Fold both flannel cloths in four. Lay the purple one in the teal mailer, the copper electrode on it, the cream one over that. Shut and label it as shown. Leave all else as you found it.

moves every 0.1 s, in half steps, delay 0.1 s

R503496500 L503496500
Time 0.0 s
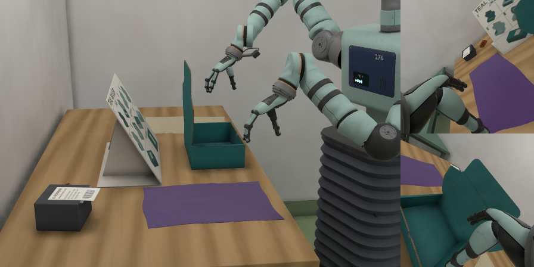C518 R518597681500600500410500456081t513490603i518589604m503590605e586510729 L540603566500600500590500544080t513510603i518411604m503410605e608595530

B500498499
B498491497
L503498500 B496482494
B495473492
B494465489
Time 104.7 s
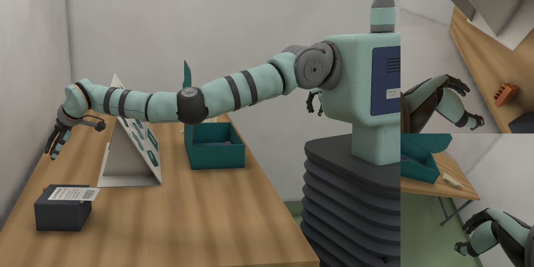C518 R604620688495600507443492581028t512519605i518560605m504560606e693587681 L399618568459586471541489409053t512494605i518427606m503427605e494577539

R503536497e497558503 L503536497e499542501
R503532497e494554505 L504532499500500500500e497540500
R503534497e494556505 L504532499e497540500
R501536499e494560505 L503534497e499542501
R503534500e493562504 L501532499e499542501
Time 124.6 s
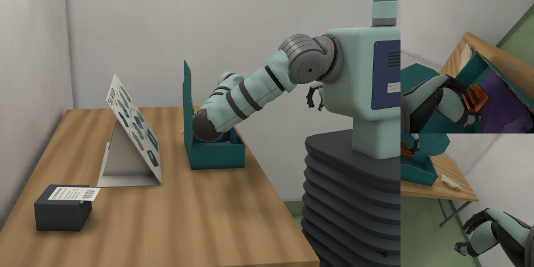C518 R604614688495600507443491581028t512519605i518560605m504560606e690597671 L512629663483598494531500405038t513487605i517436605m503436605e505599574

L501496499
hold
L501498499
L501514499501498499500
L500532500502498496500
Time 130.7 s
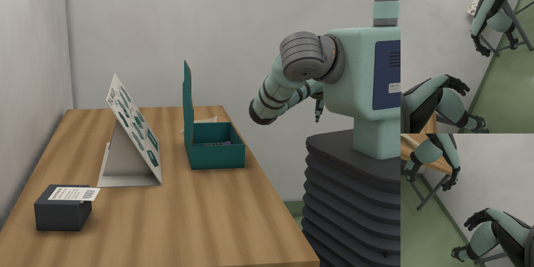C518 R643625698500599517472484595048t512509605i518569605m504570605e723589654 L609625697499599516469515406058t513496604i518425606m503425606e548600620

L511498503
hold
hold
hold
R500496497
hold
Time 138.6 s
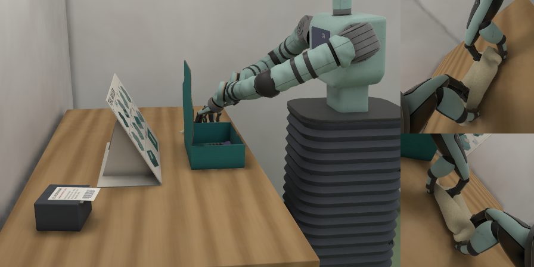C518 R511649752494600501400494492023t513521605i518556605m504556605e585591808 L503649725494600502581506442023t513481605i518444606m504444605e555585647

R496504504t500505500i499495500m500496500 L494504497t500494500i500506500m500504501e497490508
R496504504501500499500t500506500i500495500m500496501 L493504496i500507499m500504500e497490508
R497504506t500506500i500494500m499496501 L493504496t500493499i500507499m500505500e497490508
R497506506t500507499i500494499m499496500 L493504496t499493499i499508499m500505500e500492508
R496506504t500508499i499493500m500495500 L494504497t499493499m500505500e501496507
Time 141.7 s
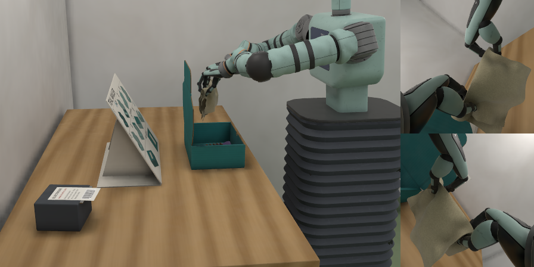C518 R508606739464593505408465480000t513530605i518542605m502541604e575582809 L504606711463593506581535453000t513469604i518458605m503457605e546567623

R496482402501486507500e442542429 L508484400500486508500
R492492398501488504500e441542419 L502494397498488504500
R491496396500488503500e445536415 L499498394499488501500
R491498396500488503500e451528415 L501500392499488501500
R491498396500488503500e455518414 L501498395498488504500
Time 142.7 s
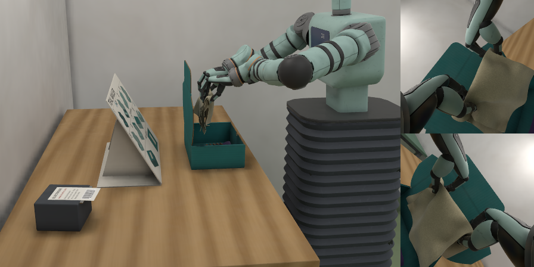C518 R502602684454589497419457460000t513530605i518542605m502541604e549596765 L504602655454589498585544472000t513469604i518458605m503457605e565562579

R476560465498496515500e500506486 L479562462498494515500
R473580489498498515500e511512503 L475580485498498515500
R484582501498498504500e513514505 L485582498498500504500
R503574503500498489500e511514503 L501574501500500489500
R520560504501498477500e508510500 L520558501501500477500
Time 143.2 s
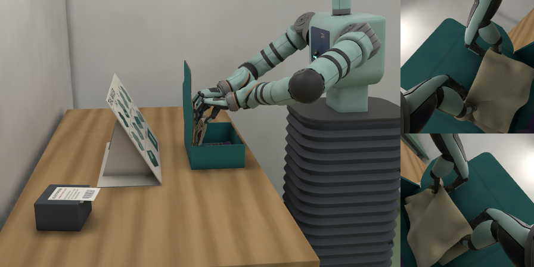C518 R496617674446584495425449458000t513530605i518542605m502541604e549598760 L499617646446584495582552474000t513469604i518458605m503457605e571573577

R532544505502500470500 L532544503502500470500
R538536508504500466500 L538536503504500466500
R539534507504500463500 L539532504504500463500
R539532507505500465500 L539530504503500465500
R538528506504498466500e500500497 L538528503503500465500e487480504
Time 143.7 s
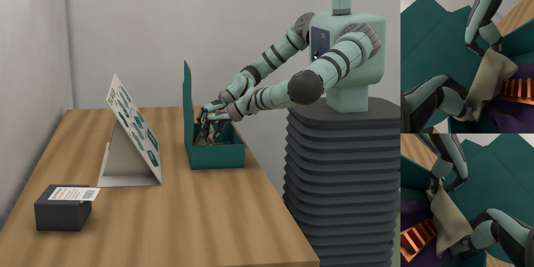C518 R503631675468595496415470457000t513531605i518542606m502541604e552601760 L506632647468595497592531475000t513469604i518458606m503457605e570573577

R538526506504498466500e497500497 L537526504503500465500e486478505
R537524507504500469500e500502497 L534522504502500470500e488484505
R530520505504500475500 L530518502502500476500
R521512505503500483500 L521512502502500482500
R511506503502500490500 L513506502
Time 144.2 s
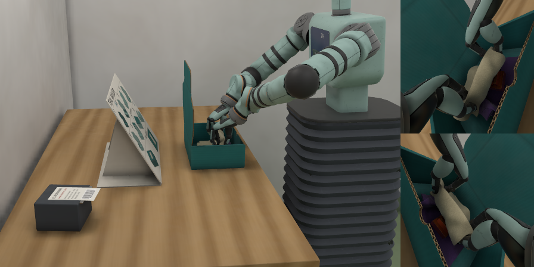C518 R514640676499600500410500456000t513531605i518542606m502541604e553602759 L517640648499600501597501476000t513469604i518458606m503457605e568569578

L506500500499500496500
hold
hold
R508502506 L507500504
R514504512501498499500 L512500508499500499500
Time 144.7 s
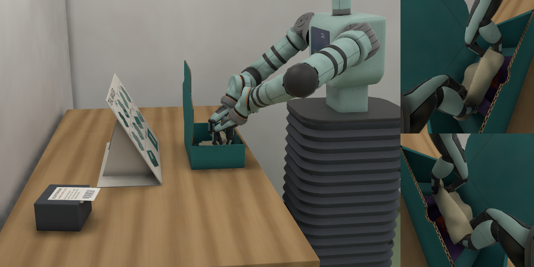C518 R516640676504600500410503456000t513531605i518542605m502541604e553602759 L519641648504600501597497476000t513469604i518458606m503457605e567568578

R515504513 L515500508497500497500
R515504513 L514500509
R510504510501500499500 L510500505499500499500
hold
hold
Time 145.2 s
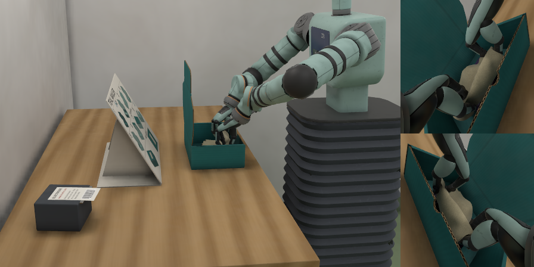C518 R519641679504600501411504455000t513531605i518542606m502541604e554603762 L521641650505600500597495476000t513469604i518458606m503457605e566569579

hold
R501498501500500500500 L501496501500500500500
hold
L503498500
hold
R501496501 L501496501
hold
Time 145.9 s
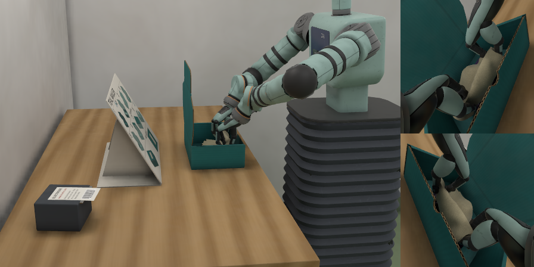C518 R519641679505600501410505456000t513531605i518542606m502541604e554603761 L522641650505600501597495477000t513469604i518458606m503457605e567569579

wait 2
Rt502525489m501495497 Lt503476489i497517492
R503500503t501516494i499491496m501501500 L501500499t502485494i498508496m501501498
Rt500500498i500507500m500512501 Lt501501499i499493500m500490500
Rt499489500i500516500m501517501 L501500499t500511500i499484500m500488500
Rt499486500i499514499m501517501 Lt500513500i500482500m500485500
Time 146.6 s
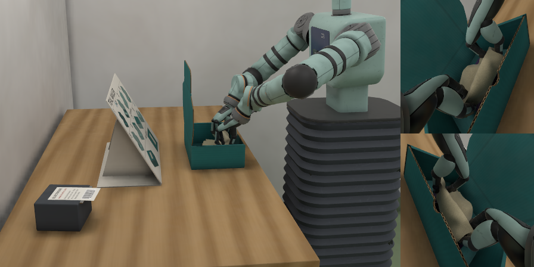C518 R519641679505600501410505456002t514532604i518546606m503547604e554603762 L522641650505600500597495477003t513469604i517454606m504452604e567569579

Ri499514499m501510500 Lt500512501i500487500m500490501
Rt500494500i500506499m500504500 Lt500505500i500495499
Rt500499500i500502500
Li500501500
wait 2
R501496501 L501494501
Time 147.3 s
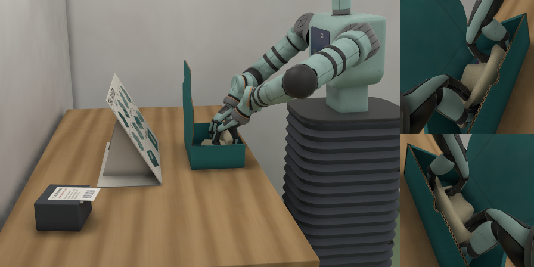C518 R519641679505600501411505456028t513519604i518559605m503560605e554603762 L522641650505600500597495476028t513481604i517440605m503440605e567569579

R501494501 L501492501
R501488501 L503488500
R500480500 L501480499499500501500
R499468501500502503500 L499468496498498504500
R497456503498506507500 L497456494500496506500
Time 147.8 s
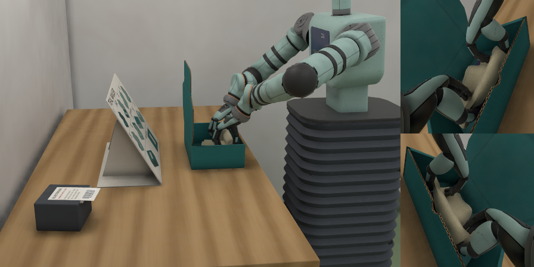C518 R518640679505600501411505456028t513519604i518559605m503560605e554602762 L522640650505600500597495476028t513481604i517440605m503440605e567568578

R496446507498508510500 L498446489501492510500
R494438511498510513500 L498438480500490514500
R489428521498516518500 L497430470498486518500
R489424527496518523500 L494426464498482521500e519464477
R491438522498514518500 L495440472498486518500
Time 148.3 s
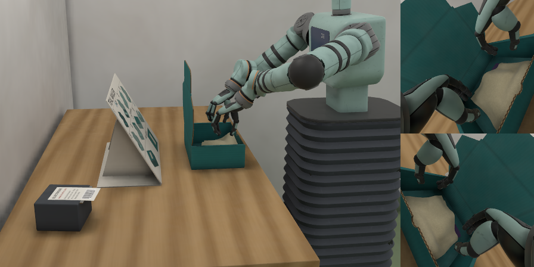C518 R516626681496600499407496462028t513519604i518559605m503560605e552601762 L520626646495600500598505483028t513481604i517440605m503440605e570561573

R492458515498510513500 L498458483498490513500
R497478508 L499478490
hold
hold
hold
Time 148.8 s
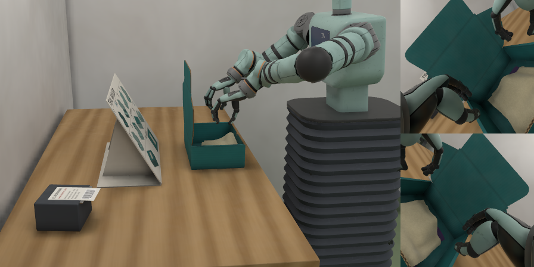C518 R514614685483599498405484472028t513519604i518559605m503560605e552600762 L518614640484599498598516493028t513481604i517440605m503440605e573556570

hold
hold
R501498501 L501496504
hold
L503498503
R503498503
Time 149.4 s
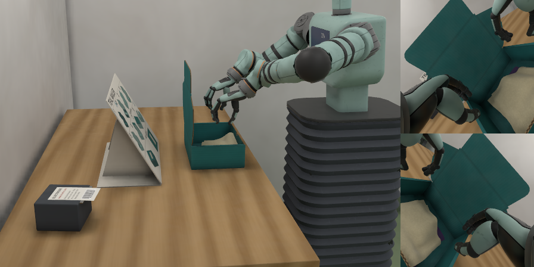C518 R513614685483599498406484472028t513519604i518559605m503560605e552600762 L518614640484599498598516493028t513481604i517440605m503440605e572556571

hold
Rt500499500i500501500m500501500 L501496501501500501500t500501500i500499500
R501486499498500507500t500493500i500507500m500506500e493494501 L503492492501500507500t500506500i500493500m500494500
R500470497495502515500t500488500i500512500m500512500e491492503 L502488476500500514500t500512500i500488500m500488500
R502454496492502524500t500483500i500517500m500516500 L503482462501500521500t500515500i500486500m500485500
R500444494490502531500t500484500i500515500m500515500 L505478449503498527500t500511500
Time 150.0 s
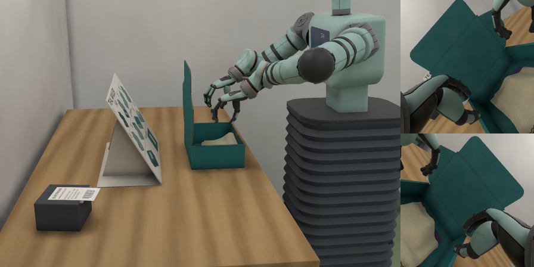C518 R513612685478597497406478473039t512514604i518565605m503565605e551599763 L518613638478598498597522493038t513486604i517435606m503435606e575556568

R500440494489502532500i500510500 L503478445505498531500
R500438494489500535500 L502478443503500533500i500498500
R497438494489500535500e487482504 L502476443502500534500e559488472
R497440494489502535500e484480501 L500478445503498533500
R496442493489502535500e486480500 L498478448502498531500
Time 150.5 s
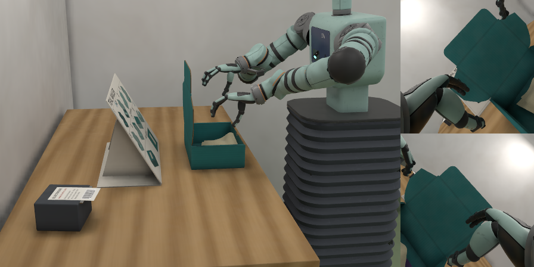C518 R512597683452587489416450477069t512498604i518580605m503580605e549597763 L518608624454589501589546495059t513497604i517425606m503424605e592554559

R495442491489502535500e485480498 L495478447502500531500
R485448484489500535500e479474495 L473478454503500533500
R471456472489500535500e475468491 L446476466503498533500
R460464469490500534500 L432476474502498531500
R456470467492500532500 L431478479502500528500
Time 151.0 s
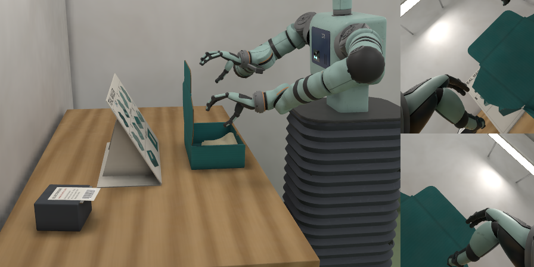C518 R508581678426564481438423484070t512498604i518580605m503580605e544590761 L512602610430571502571571497059t513497604i517425606m503424605e600554556

R451480471494500522500 L444482487502500520500
R446492480497498511500e481468488 L462488497501498510500
R445504485e482470492 L474494502
R448512491e488480490 L481496504
R462526494e495492491 L488496505
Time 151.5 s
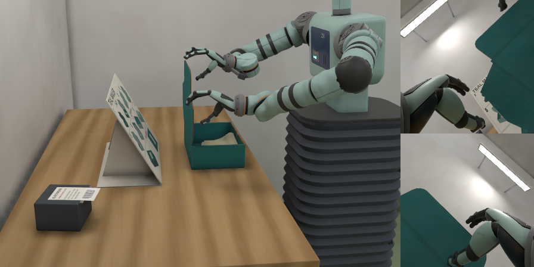C518 R491576670414546478455411489070t512498604i518580605m503580605e539583757 L496597605418557503557582499059t513497604i517425606m503424605e595560559

R482536498499500501500e503506494
R499532501495500510500
R510518502495500521500
R515512502493500528500
R515510502492500532500
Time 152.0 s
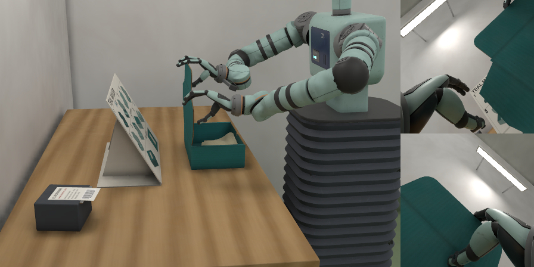C518 R486583668410538477463408491071t512498604i518584604m503580605e540585755 L494597606418557503557582499059t513497604i517425606m503424605e594561559

R518514502492500529500i500495501 L499498501
R524522505495500521500t501500500i500493502e512520495
R530530505i500491502
R532540505500500500500t502500500i500487503
R529548508502500493500t501500500i500481505
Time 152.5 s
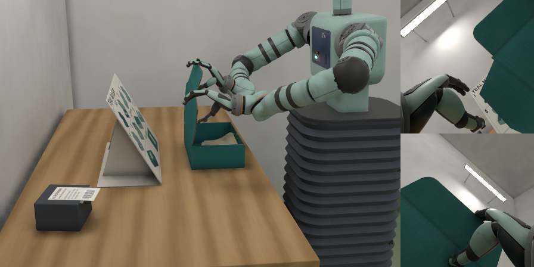C518 R493585669404517476484401496076t512498604i518593601m503580605e543590754 L494597606418557503557582499059t513497604i517425606m503424605e593561559

R525550509505500490500i500478506
R522546509505500487500i499483503
R521542513505502485500i499488502e514516509
R515538510503502486500i499492501e508510506
R504536507
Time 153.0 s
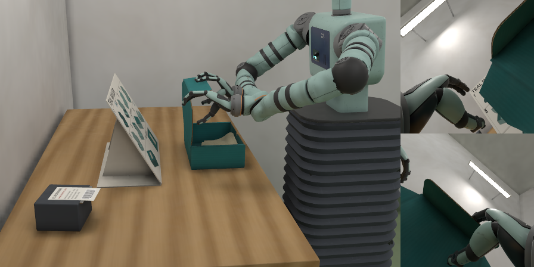C518 R501598670407527476474404493069t513498604i519579606m503580605e548597757 L494598606418557503557582499059t513497604i517425606m503424605e593561559

R497528506502500496500i498491501
Rm501500500
Ri498492500
hold
Rt499502500i498496500m500499500
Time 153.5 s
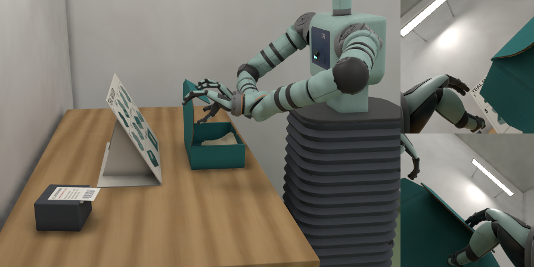C518 R501603670408530476471405492069t513498604i518579606m504581605e549598757 L494597606418557503557582499059t513497604i517425606m503424605e593561559

R508494509500502497500t499503500i499500500
R524482514499502496500t500509501i500498500m500497500
R542468524502502490500
R558458542505502482500t500507500i500495500m500496500e511502539
R552462561504502477500t500505500m500496500e514496556
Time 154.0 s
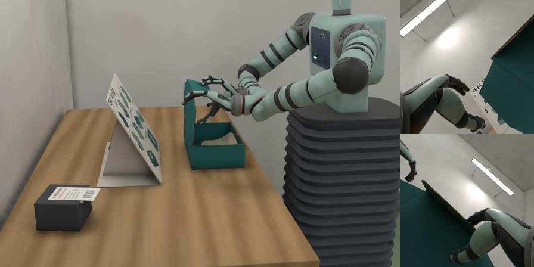C518 R505600672408532477469405492065t513503605i518580606m504581605e550599760 L494597606418557503557582499059t513497604i517425606m503424605e594561559

R533472576505502479500t500504500i499495500m500496500e515488568
R507486587505502482500t500495500i500498500m500498501e514476583
R485496596503502483500e517460594
R473500597503500486500e518446595
R468502592505500487500e521436590
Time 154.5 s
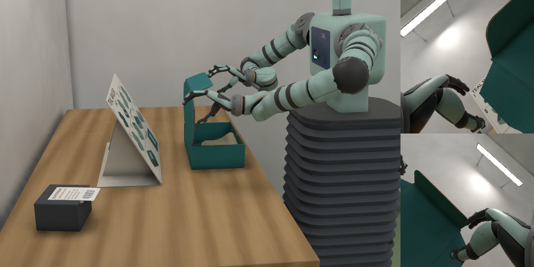C518 R512594694417551479450414488057t513505605i518575606m504576606e554593781 L494597606418557503557582499059t513497604i517425606m503424605e594561559

R456504576503502489500i500501500e515436568
R436504552e501444540
R420506531e490458515
R410506521501500499500e482468501
R420504514e481478491
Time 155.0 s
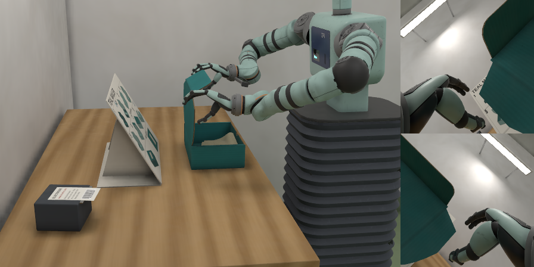C518 R496597712421558480444418487060t513503605i518576606m504576606e556577796 L494597606418557503557582499059t513497604i517425606m503424605e594561559

R440502509e485486490
R467500506e489492491
R491498503
hold
hold
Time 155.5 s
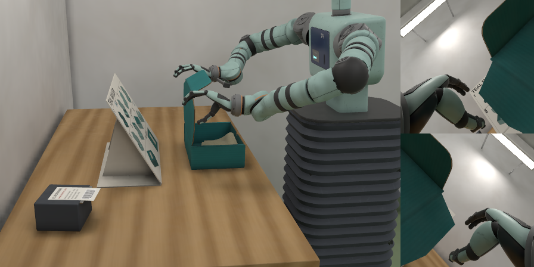C518 R482598714421558481443419486060t513503605i518576606m504576606e553574795 L494597606418557503557582499059t513497604i517425606m503424605e594561559

hold
hold
R483498488 L483500505
R464500476499500501500 L463500510e465510516
R459502470499498501500 L456502517
R467500468 L462502521
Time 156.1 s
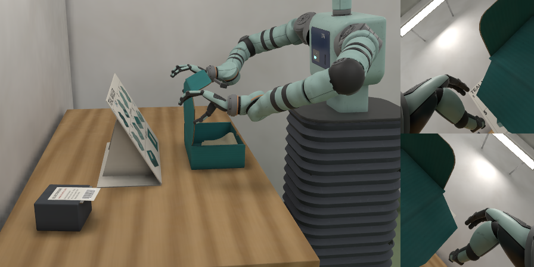C518 R479598712421558480444419486060t513503605i518576606m504576606e550575792 L491598607418557503557582499059t513497604i517425606m503424605e590562561

R499498476500498500500 L495498521500502500500
R532496487499496499500 L528494521500504497500
R544496489497488491500e504486513 L540494523503512492500
R542496483496480484500 L535496525508520488500
R531498477495476480500m500500499 L523498528511524482500
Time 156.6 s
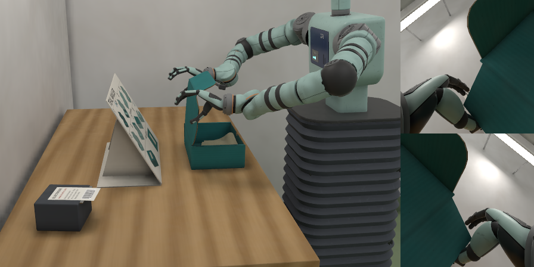C518 R479599705424560476442420484061t509503604i518576606m504576606e549575789 L489599612420560507560580496060t509497604i517425606m503424605e588562561

R522500474495474477500t508501500 L516500532511526479500t507499501
R516500474495476474500t509502501 L510500531511526476500t509499501
R515498475494476473500t508502500 L509498530511524476500t509498501
R514498476494476473500t506502500 L507498529512522475500t509497501
R512500478497478473500t505502500 L505500528511522473500
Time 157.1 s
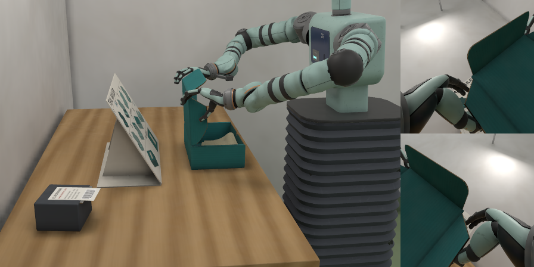C518 R485600698446573457432433472061t512502604i518576606m504576605e548566792 L494600620437572530572568487061t511499604i517425606m503424605e590556560

R509502481498480472500e483456488 L502500526511522473500
R508502479497480470500e482452487 L502500526509520472500
R505500476498482469500t503502501e478450477 L501502524507518472500
R505502476501484469500e474448467 L501502524505516470500
R509502478502486473500e477446467 L503502524504514472500t503498501
